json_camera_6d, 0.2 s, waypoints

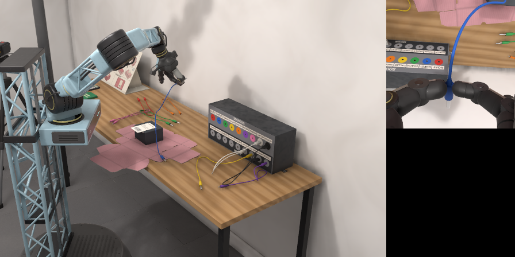R -76 -225 2286, 37 69 62, -60 -33 73, 6, tips 0 -17 158, 30 106 172, 0 12 160, -30 95 176. Base. Camera 1112, 0 -91 -42
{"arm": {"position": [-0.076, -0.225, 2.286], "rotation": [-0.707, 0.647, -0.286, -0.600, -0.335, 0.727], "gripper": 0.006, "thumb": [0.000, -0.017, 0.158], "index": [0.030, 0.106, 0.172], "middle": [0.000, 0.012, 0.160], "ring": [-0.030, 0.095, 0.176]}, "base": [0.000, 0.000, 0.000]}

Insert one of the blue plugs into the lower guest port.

{"arm": {"position": [-0.042, -0.190, 2.309], "rotation": [-0.713, 0.636, -0.295, -0.599, -0.335, 0.727], "gripper": 0.000, "thumb": [0.000, -0.006, 0.152], "index": [0.030, 0.109, 0.170], "middle": [0.000, -0.005, 0.149], "ring": [-0.030, 0.095, 0.176]}, "base": [0.000, 0.000, 0.000]}
